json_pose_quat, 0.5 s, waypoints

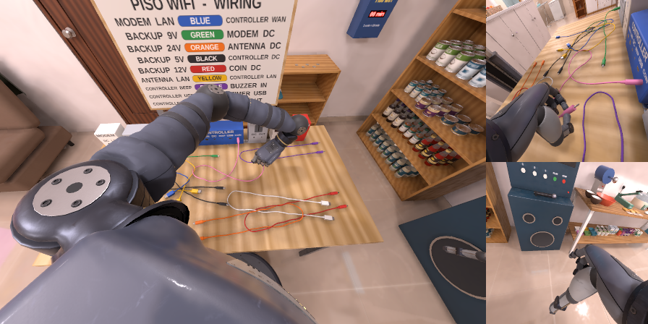R 451 -421 163, 34 3 -94, 10 -100 0, 72, tips 15 -12 123, 15 106 124, 6 43 74, -10 40 66, -21 39 60. L 503 212 47, 8 23 -97, 95 -31 0, 0, tips 16 -35 106, 18 -56 109, 7 -45 62, -10 -43 56, -22 -42 51. Base. Head 33 54. Camera 111 40 621, 49 32 -81, 55 -83 0
{"right": {"position": [0.451, -0.421, 0.163], "rotation": [0.008, -0.984, -0.048, -0.173], "gripper": 0.072, "thumb": [0.015, -0.012, 0.123], "index": [0.015, 0.106, 0.124], "middle": [0.006, 0.043, 0.074], "ring": [-0.010, 0.040, 0.066], "little": [-0.021, 0.039, 0.060]}, "left": {"position": [0.503, 0.212, 0.047], "rotation": [0.071, -0.803, -0.583, -0.099], "gripper": 0.000, "thumb": [0.016, -0.035, 0.106], "index": [0.018, -0.056, 0.109], "middle": [0.007, -0.045, 0.062], "ring": [-0.010, -0.043, 0.056], "little": [-0.022, -0.042, 0.051]}, "base": [0.000, 0.000, 0.000], "head": [0.583, 0.948]}

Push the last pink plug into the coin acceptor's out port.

{"right": {"position": [0.451, -0.421, 0.162], "index": [0.016, 0.106, 0.124]}, "left": {"position": [0.464, 0.206, 0.044], "rotation": [0.077, -0.662, -0.743, -0.067], "thumb": [0.018, -0.041, 0.104], "index": [0.020, -0.051, 0.105], "middle": [0.007, -0.045, 0.063], "ring": [-0.011, -0.043, 0.056], "little": [-0.021, -0.041, 0.052]}}
